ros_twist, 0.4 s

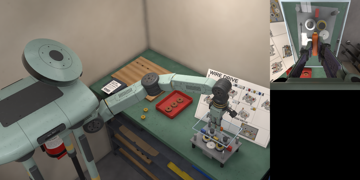R 677 -448 188, 0 0 -100, -99 -14 0, 13. Camera -169 -1031 1335, 42 62 -66, 77 -63 -10

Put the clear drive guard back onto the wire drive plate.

twist: {linear: {x: 0.000, y: -0.002, z: -0.058}, angular: {x: 0.00, y: 0.00, z: -0.12}}
gripper: {position: 0.000}
